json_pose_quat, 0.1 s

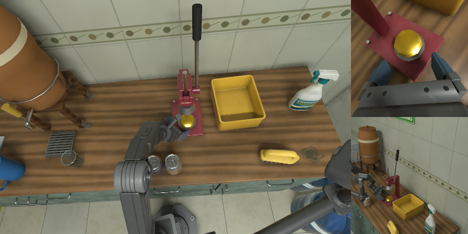R 447 -206 935, 39 -63 -67, -85 -52 0, 94. Camera 62 -164 1809, 45 -4 -89, -24 -97 -7
{"arm": {"position": [0.447, -0.206, 0.935], "rotation": [0.197, 0.797, -0.448, 0.355], "gripper": 0.094}}

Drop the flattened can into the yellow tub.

{"arm": {"position": [0.450, -0.210, 0.935]}}
